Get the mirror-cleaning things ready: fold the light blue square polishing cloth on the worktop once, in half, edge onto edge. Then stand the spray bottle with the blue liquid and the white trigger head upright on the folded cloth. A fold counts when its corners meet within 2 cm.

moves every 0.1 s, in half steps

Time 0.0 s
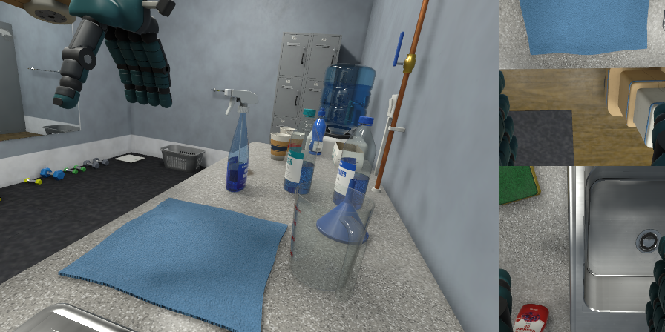C516 R451524185500600499532501595156t500404681i543593684m514593684r486593684l457593684e373487200 L441510374499600499468499405156t500597680i543407683m514407683r486407683l457407683e379461428

R496498499 L494496500t500499500i500501500m500501500r500501500l500501500
R496496499 L497500503500494500500t500494500i500506500m500506500r500506500l500506500
L503508505500486500500t500488500i500512500m500512500r500512500l500512500
L506520508502476501500t500488500i500512500m500512500r500512500l500512500
L509528511503468499500t500490500i500511500m500511500r500511500l500511500
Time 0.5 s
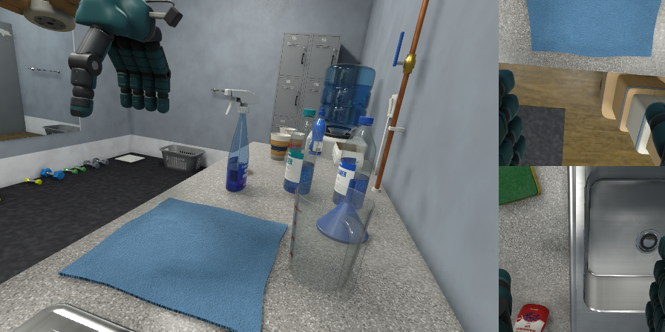C516 R451524185500600499532501595156t500404681i543593684m514593684r486593684l457593684e373487200 L443513375499600500481499402141t500586681i543419684m514419684r486419684l457419684e380465427

L512532515503462499500t500490499i500511500m500511500r500511500l500511500
L514534515502458501500t500490500i500511500m500511500r500511500l500511500
L515534513502456501500t500490500i500511500m500511500r500511500l500511500
L513534513504458499500t500490500i500511500m500511500r500511500l500511500
L513536513504458499500t500490500i500511500m500511500r500511500l500511500
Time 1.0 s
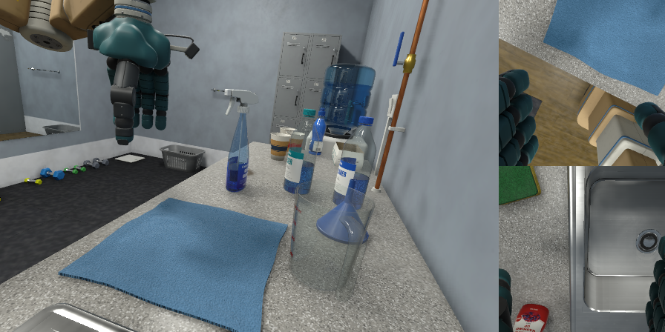C516 R451524185500600499532501595156t500404681i543593684m514593684r486593684l457593684e373487200 L448524379498600501521501402112t500573681i543435684m514435684r486435684l457435684e380476423

L514536515504458499500t500490500i500511500m500511500r500511500l500511500
L514534515503458499500t500490500i500511500m500511500r500511500l500511500
L515534513503458499500t500490500i500511500m500511500r500511500l500511500
L515534513504458499500t500490500i500511500m500511500r500511500l500511500
L515534513504458499500t500490500i500512500m500512500r500512500l500512500
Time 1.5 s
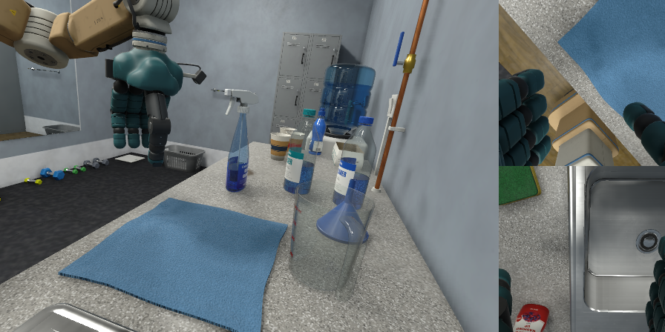C516 R451524185500600499532501595156t500404681i543593684m514593684r486593684l457593684e373487200 L453535383496600502558504419083t500560681i543451684m514451684r486451684l457451684e381486418

L515534513503460499500t500490500i500512500m500512500r500512500l500512500
L515534513503458499500t500489500i500512500m500512500r500512500l500512500
L515534513503458499500t500489500i500513500m500513500r500513500l500513500
L515534513504458499500t500489499i500513499m500513499r500513499l500513499
L514534515504458499500t500488499i500506499m500506499r500506499l500506499
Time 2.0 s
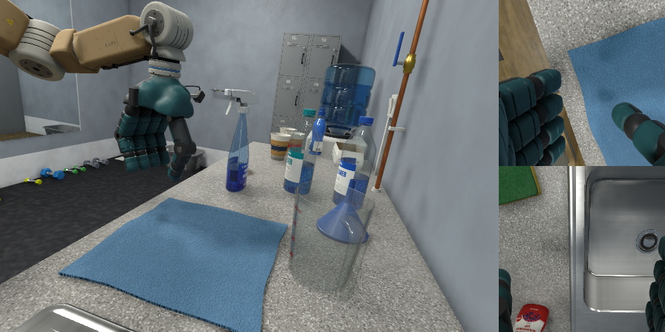C516 R451524185500600499532501595156t500404681i543593684m514593684r486593684l457593684e373487200 L458546387494600502585506449051t500547681i543469684m514469684r486469684l457469684e383493412

L515532513503462499500t500488500i500506500m500506500r500506500l500506500
L511526510503468499500t500488500
L508520507503474499500t500488500i500503500m500503500r500503500l500503500
L503510505501484498500t500497499
L497502501500494500500t500491498i500504499m500504499r500504499l500504499
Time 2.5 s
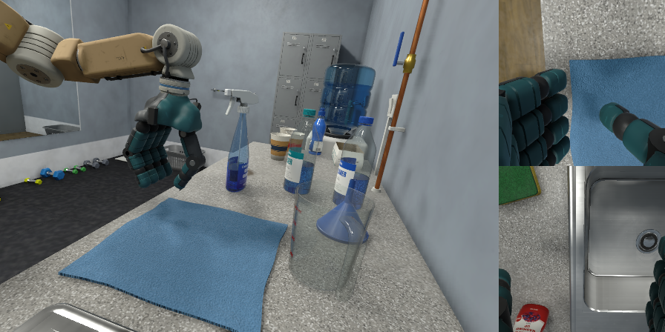C516 R451524185500600499532501595156t500404681i543593684m514593684r486593684l457593684e373487200 L461552390493600502595507471034t500534680i543474683m514474683r486474683l457474683e384496409

Lt500496500i500501500m500501500r500501500l500501500
Lt500494499i500502500m500502500r500502500l500502500
L498494499501500498500t500490497i500503499m500503499r500503499l500503499
Lt500499500i500499500m500499500r500499500l500499500
L497498501t500501501
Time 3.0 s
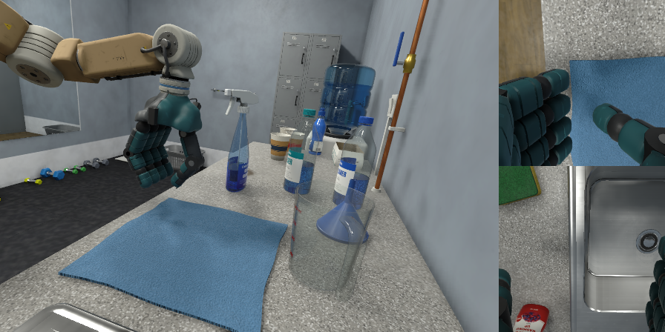C516 R451524185500600499532501595156t500404681i543593684m514593684r486593684l457593684e373487200 L461552390493600502595507471025t500527679i543476683m514476683r486476683l457476683e384496409

L502510511i500497501m500497501r500497501l500497501
L509524524
L513536532
L513542530
L506536519
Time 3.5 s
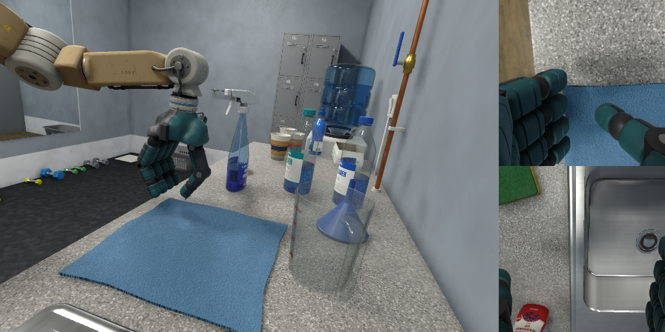C516 R451524185500600499532501595156t500404681i543593684m514593684r486593684l457593684e373487200 L465562396493600501595507471029t500529680i543474684m514474684r486474684l457474684e386498406

L498528506
L496520499
L494514498
L496506499
hold
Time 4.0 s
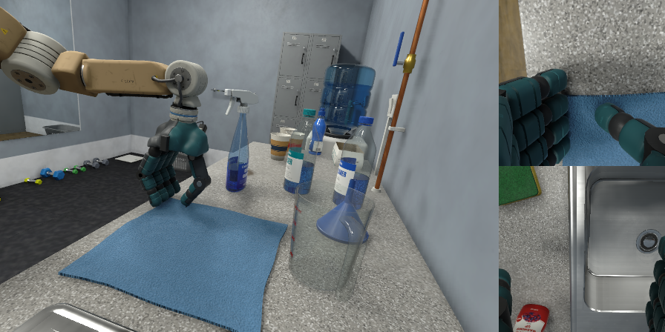C516 R450524185500600499532501595156t500404681i543593684m514593684r486593684l457593684e373487200 L465566397494600502595507471029t500528680i543474684m514474684r486474684l457474684e385500405

hold
Li500501500m500501500r500501500l500501500
L498502499t500496501i500506500m500506500r500506500l500506500
L503502499
L503502497i500506500m500506500r500506500l500506500
L503502497t500496501i500506500m500506500r500506500l500506500
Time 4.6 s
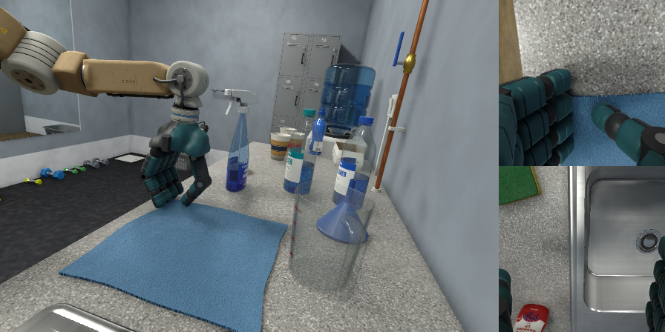C516 R451524185500600499532501595156t500404681i543593684m514593684r486593684l457593684e373487200 L466566396494600502595506470019t500524680i543479684m514479684r486479684l457479684e386500404

L503502497t500496501i500506500m500506500r500506500l500506500
L503502497t500496501i500506500m500506500r500506500l500506500
L503502497t500496501i500506500m500506500r500506500l500506500
L503502497t500496501i500506500m500506500r500506500l500506500
Lt500497501i500506500m500506500r500506500l500506500
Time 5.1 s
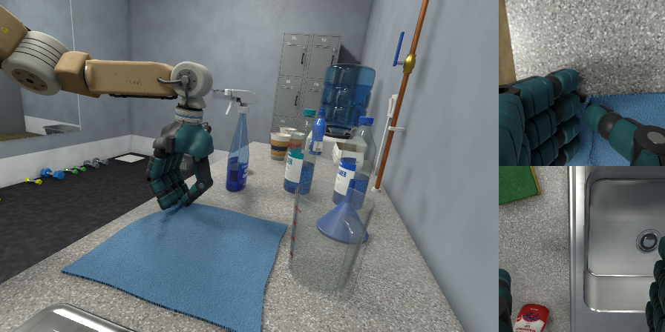C516 R451524185500600499532501595156t500404681i543593684m514593684r486593684l457593684e373487200 L468567396494600502595507471002t500516680i543488684m514488684r486488684l457488684e389500402

Lt500497501i500506500m500506500r500506500l500506500
Lt500496501i500506500m500506500r500506500l500506500
Li500506500m500506500r500506500l500506500
L494502500t500496499i500503499m500503499r500503499l500503499
Lt500488495i500507497m500507497r500507497l500507497
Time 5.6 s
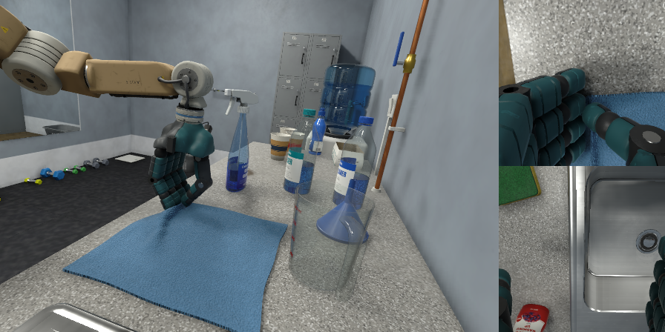C516 R451524185500600499532501595156t500404681i543593684m514593684r486593684l457593684e373487200 L469566396494600502595506470000t500514681i543493684m514493684r486493685l457493684e389500402

Lt500480490i500510495m500510495r500510495l500510495
Lt500478489i500511495m500511495r500511495l500511495
L496498499
L505476497503500497500
L515452492506500494500
L527436490510500491500
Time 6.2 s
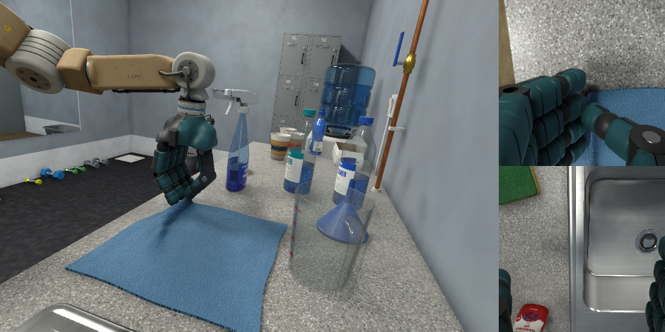C516 R451524185500600499532501595156t500404681i543593684m514593684r486593684l457593684e373487200 L471561395497600505595504471000t500513680i543494684m514494684r486494684l457494684e389499402

L531436489508500490500
R494498498 L537442489506500489500
L542450489504500487500
L547460486504500487500
L551466487504500487500
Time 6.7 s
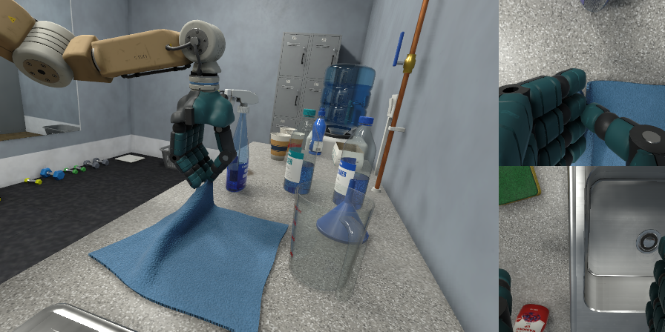C516 R451524185500600499532501595156t500404681i543593684m514593684r486593684l457593684e373487200 L484548392508599510595495470000t500513680i543494684m514494684r486494684l457494684e396495399

L551476486503502486500
L551484486501502485500
L551494486499500485500
L551502487499500485500
L548514489498502487500
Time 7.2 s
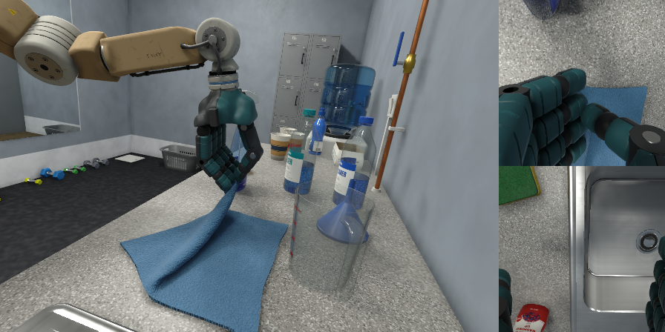C516 R451524185500600499532501595156t500404681i543593684m514593684r486593684l457593684e373487200 L500547389520598510594484470000t500513680i543494684m514494684r486494684l457494684e402493392

L544522489498502489500
L537532489495500490500
L532536492495500490500
L525542494494500492500
L519542494494500494500
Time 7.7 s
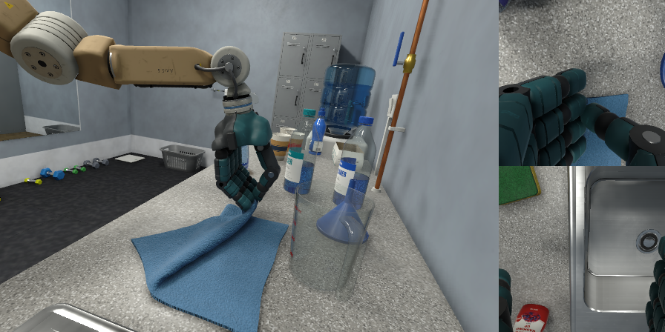C516 R451524185500600499532501595156t500404681i543593684m514593684r486593684l457593684e373487200 L510557387527596504592476470000t500513680i543494684m514494684r486494684l457494684e408492384

L508526496495500496500
L499506497
hold
hold
L502496494
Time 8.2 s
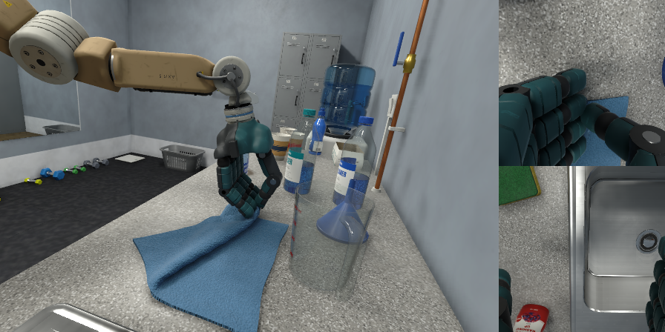C516 R450524185500600499532501595156t500404681i543593684m514593684r486593684l457593684e373487200 L512560386528596503592474470000t500513680i543494684m514494684r486494684l457494684e409492382

L508496488
L506494489
L497494495
hold
hold
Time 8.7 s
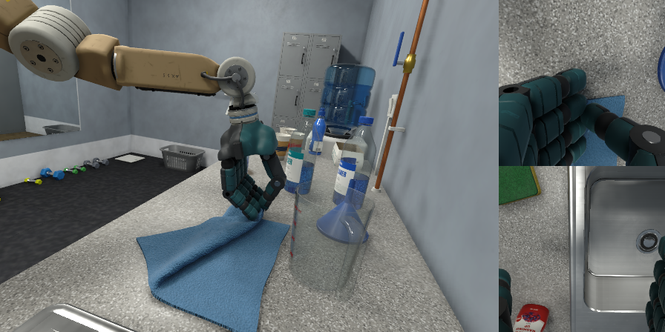C516 R451524185500600499532501595156t500404681i543593684m514593684r486593684l457593684e373487200 L514560385528596503592474470000t500513680i543494684m514494684r486494684l457494684e411490380

L497492497
L502492494
L507492492
L504492493
L499492496
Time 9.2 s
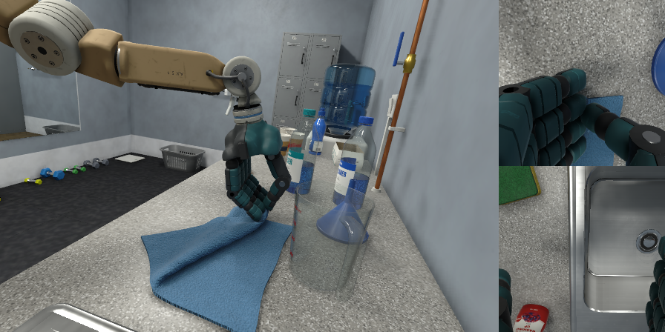C516 R451524185500600499532501595156t500404681i543593684m514593684r486593684l457593684e373487200 L516560384528596503592474470000t500513680i543494684m514494684r486494684l457494684e413488377

hold
hold
hold
L492478499
L492464497
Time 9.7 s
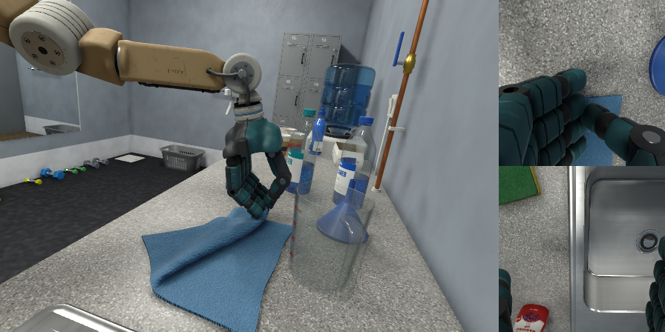C516 R451524185500600499532501595156t500404681i543593684m514593684r486593684l457593684e373487200 L516557384528596503592474470000t500513680i543494684m514494684r486494684l457494684e413488378

L492456497
L494458498
L499470497
L504488495
L504510493
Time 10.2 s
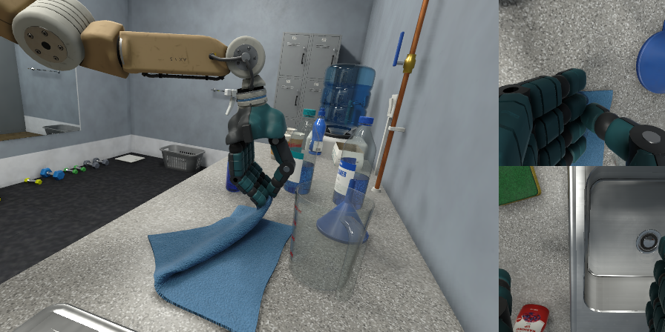C516 R451524185500600499532501595156t500404681i543593684m514593684r486593684l457593684e373487200 L518552383528596503592474470000t500513680i543494684m514494684r486494684l457494684e414486378

L504520493
L502528494
L497528495
L492514497
L488498498
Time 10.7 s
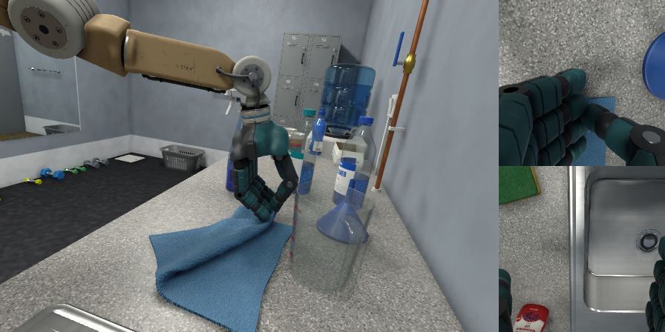C516 R451524185500600499532501595156t500404681i543593684m514593684r486593684l457593684e373487200 L520559383527596503592475470000t500513680i543494684m514494684r486494684l457494684e419481372

hold
hold
hold
Lt500483492i500507496m500507496r500507496l500507496
Lt500496496i500496498m500495499r500495499l500496498
Lt500511500i500490499m500487500r500487500l500490499
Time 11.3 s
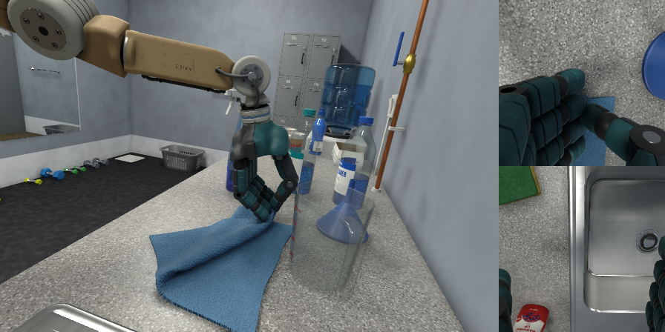C516 R451524185500600499532501595156t500404681i543593684m514593684r486593684l457593684e373487200 L520559383528596503592474470000t500512679i543492683m514492683r486492683l457492683e418481372

Lt500515501i500483500m500481500r500481500l500483500
Lt500519502m500487500r500485500
Lt500513501i500489500m500489500r500489500l500489500
Lt500507500i500495500m500495500l500495500
Lt500503500
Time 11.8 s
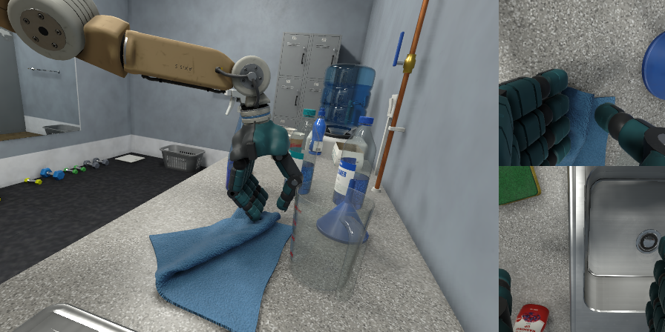C516 R451524185500600499532501595156t500404681i543593684m514593684r486593684l457593684e373487200 L520559383528596503592474470029t500529680i543474684m514474684r486474684l457474684e418481372

Lr500499500
hold
hold
L489492496
L491492497
L491492495500500500500
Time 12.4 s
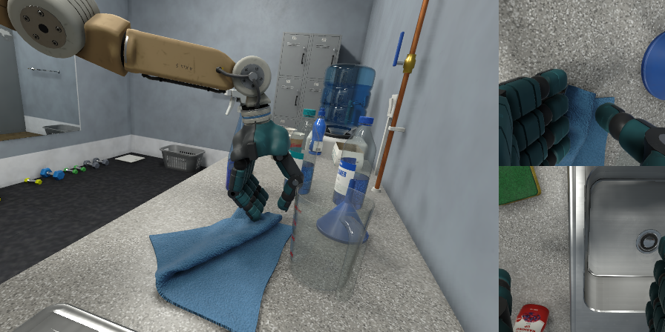C516 R451524185500600499532501595156t500404681i543593684m514593684r486593684l457593684e373487200 L521559383528596503592474470029t500529680i543474684m514474684r486474684l457474684e419480371

L487492494
L486490491
L483482494500502500500
L477466492502504501500
L466456489504510501500
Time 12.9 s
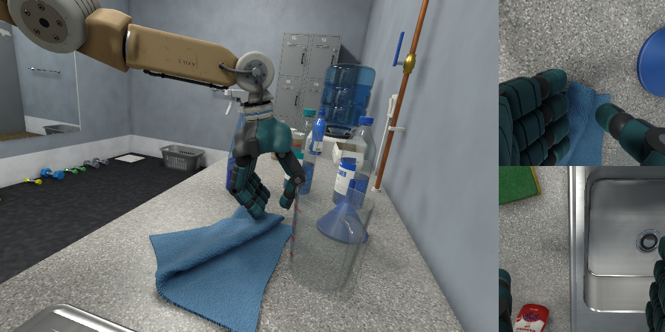C516 R451524185500600499532501595156t500404681i543593684m514593684r486593684l457593684e373487200 L520557382527596503592475469029t500529680i543474684m514474684r486474684l457474684e419481372

L451456483503516503500
L444458479504522508500
L426474469505530510500
L410490459506536513500
L400502458508538513500
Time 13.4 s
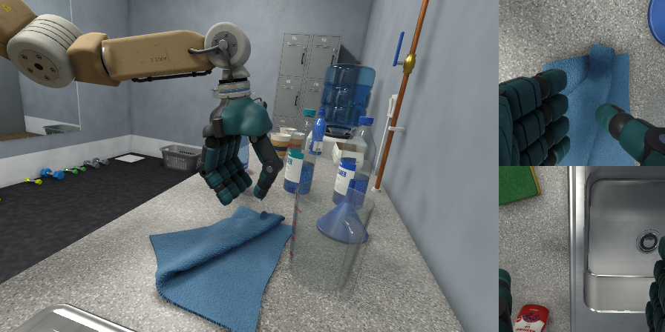C516 R451524185500600499532501595156t500404681i543593684m514593684r486593684l457593684e373487200 L503549375522598503583483447029t500529680i543474684m514474684r486474684l457474684e406495384

L403502457508540513500
L403502457508540515500
L403502457508540515500
L408502459508536515500
L417502464506532515500
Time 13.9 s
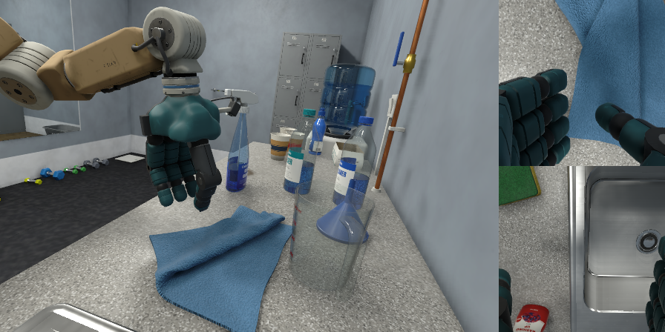C516 R451524185500600499532501595156t500404681i543593684m514593684r486593684l457593684e373487200 L478551363512599506559497420029t500529680i543474684m514474684r486474684l457474684e393507388

L432500469504528512500
L450500479504520508500
L470500488503510505500
L487498496501504504500
L496496499
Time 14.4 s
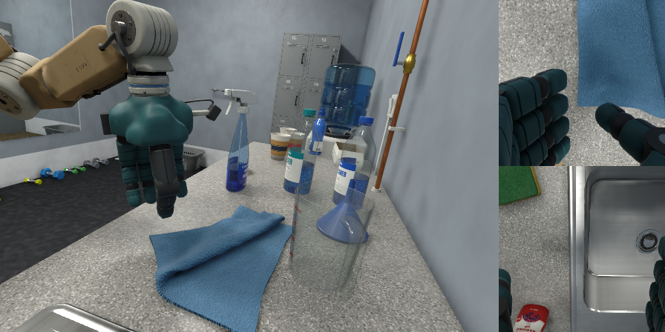C516 R451524185500600499532501595156t500404681i543593684m514593684r486593684l457593684e373487200 L467551359508599507546503411029t500529680i543474684m514474684r486474684l457474684e389511387

hold
hold
hold
L496494499
L494492498
L494492498
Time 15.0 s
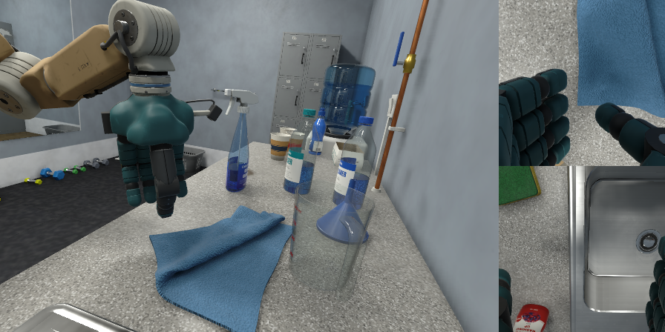C516 R451524185500600499532501595156t500404681i543593684m514593684r486593684l457593684e373487200 L467551359507599507546503411029t500529680i543474684m514474684r486474684l457474684e389511387

hold
L496496499
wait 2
L498508493499498504500
L503526486499496508500
L504542480500496513500
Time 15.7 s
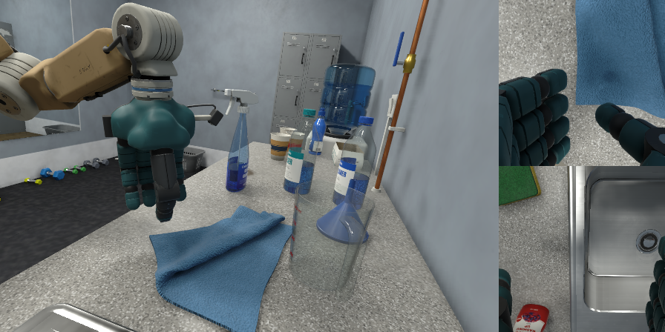C516 R450524185500600499532501595156t500404681i543593684m514593684r486593684l457593684e373487200 L467554357504600507547504412029t500529680i543474684m514474684r486474684l457474684e390512384

L505552479500496513500
L501544485499496508500
L497532495
L496522499
L496518501
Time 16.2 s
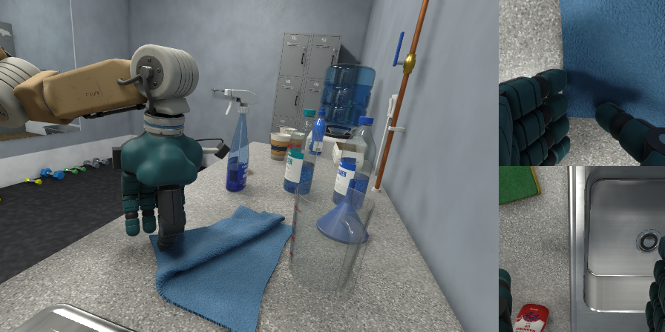C516 R451524185500600499532501595156t500404681i543593684m514593684r486593684l457593684e373487200 L468566354496600506549507413029t500529680i543474684m514474684r486474684l457474684e392514377

L496508499
L496506501500500500500
hold
Lt500502501
Lt500501501i500502500m500502500r500502500l500502500
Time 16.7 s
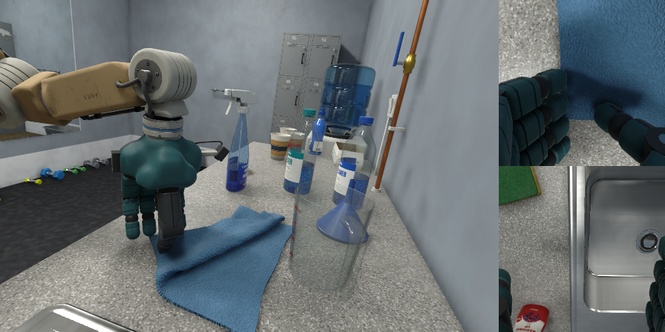C516 R451524185500600499532501595156t500404681i543593684m514593684r486593684l457593684e373487200 L468566354497600505549506413028t500528679i543474684m514474684r486474684l457474684e391514377

L496502499t500497501i500505500m500505500r500505500l500505500
L497500495i500505500m500505500r500505500l500505500
L500500494t500497501i500505500m500505500r500505500l500505500
L500500494t500497501i500505500m500505500r500505500l500505500
L500500494t500497501i500505500m500505500r500505500l500505500
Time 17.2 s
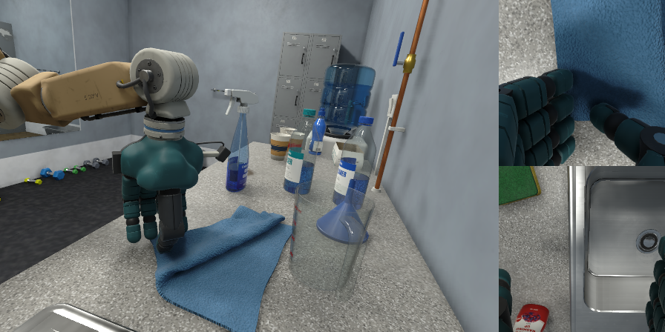C516 R451524185500600499532501595156t500404681i543593684m514593684r486593684l457593684e373487200 L469566353497600506549506413015t500522680i543481684m514481684r486481684l457481684e392514375

L501498492t500497501i500505500m500505500r500505500l500505500
L501498492t500497501i500505500m500505500r500505500l500505500
L501500492t500497501i500505500m500505500r500505500l500505500
Lt500497501i500505500m500505500r500505500l500505500
Lt500497501i500505500m500505500r500505500l500505500
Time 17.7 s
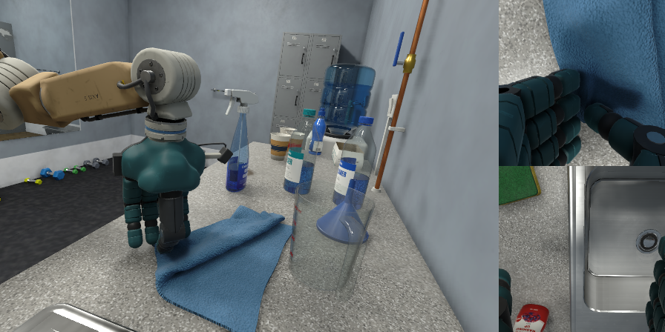C516 R451524185500600499532501595156t500404681i543593684m514593684r486593684l457593684e373487200 L470566351497600506549507413002t500516680i543488684m514488684r486488684l457488684e393514373

Lt500497501i500505500m500505500r500505500l500505500
Lt500496501i500505500m500505500r500505500l500505500
Lt500495500i500506500m500506500r500506500l500506500
Lt500498500
Lt500493497i500504498m500504498r500504498l500504498
Lt500484493i500507496m500507496r500507496l500507496
L496500501t500477489i500510495m500510495r500510495l500510495
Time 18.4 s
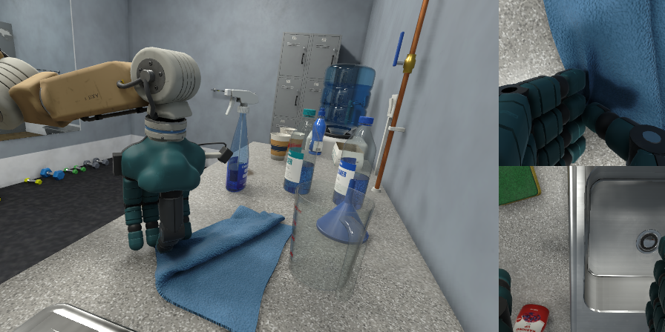C516 R451524185500600499532501595156t500404681i543593684m514593684r486593684l457593684e373487200 L470566351497600506549507413000t500514681i543493684m514493684r486493684l457493684e393514373

L497484495500496500500
L503466486499492497500t500479490
L509454480497486495500
L513452475497482497500
L516456472495480496500
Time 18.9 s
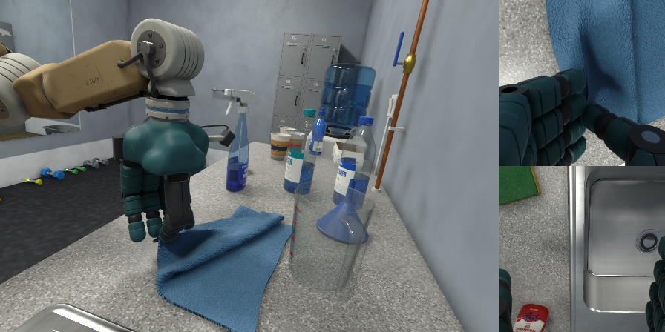C516 R451524185500600499532501595156t500404681i543593684m514593684r486593684l457593684e373487200 L473557346499600503559503419000t500512680i543494684m514494684r486494684l457494684e396512373

L520460467494480494500
L520466465494476492500
L521470463494474492500
L522476461494474492500
L522482459494474492500
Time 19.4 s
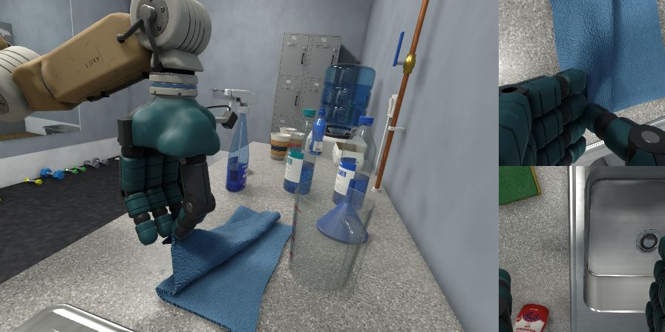C516 R451524185500600499532501595156t500404681i543593684m514593684r486593684l457593684e373487200 L480550336506600498576495435000t500512680i543494684m514494684r486494684l457494684e401509368

L522490459494474492500
L519498462494474494500
L519504462494476492500
L518510466494476492500
L515516469494478494500
